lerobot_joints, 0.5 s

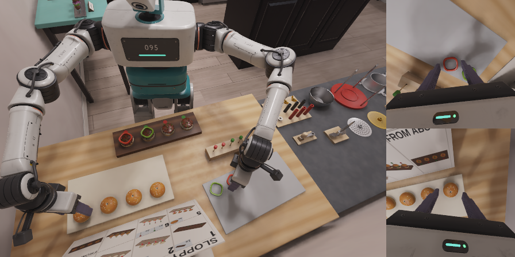R joints 97 15 -110 30 -71 87 -160, 650 -250 65, 0 0 -100, -10 -99 0, 74. L joints 105 39 -118 72 -73 77 -93, 564 303 36, 0 0 -100, 85 -52 0, 67. Torso joints 338. Base. Camera 774 89 736, -54 8 -84, 7 100 5
{"right_j1.pos": 96.9, "right_j2.pos": 14.8, "right_j3.pos": -110.0, "right_j4.pos": 30.0, "right_j5.pos": -70.8, "right_j6.pos": 86.8, "right_j7.pos": -160.5, "right_grip.pos": 58, "left_j1.pos": 104.9, "left_j2.pos": 39.0, "left_j3.pos": -118.0, "left_j4.pos": 71.9, "left_j5.pos": -73.1, "left_j6.pos": 76.5, "left_j7.pos": -93.4, "left_grip.pos": 52, "t1.pos": 338.4, "forward.pos": 0.0, "left.pos": 0.0, "turn_left.pos": 0.0}

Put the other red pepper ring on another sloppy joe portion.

{"right_j1.pos": 96.9, "right_j2.pos": 14.8, "right_j3.pos": -110.0, "right_j4.pos": 30.0, "right_j5.pos": -70.8, "right_j6.pos": 86.8, "right_j7.pos": -160.5, "right_grip.pos": 58, "left_j1.pos": 103.5, "left_j2.pos": 38.8, "left_j3.pos": -118.1, "left_j4.pos": 71.6, "left_j5.pos": -73.7, "left_j6.pos": 75.2, "left_j7.pos": -93.4, "left_grip.pos": 35, "t1.pos": 338.5, "forward.pos": 0.0, "left.pos": 0.0, "turn_left.pos": 0.0}
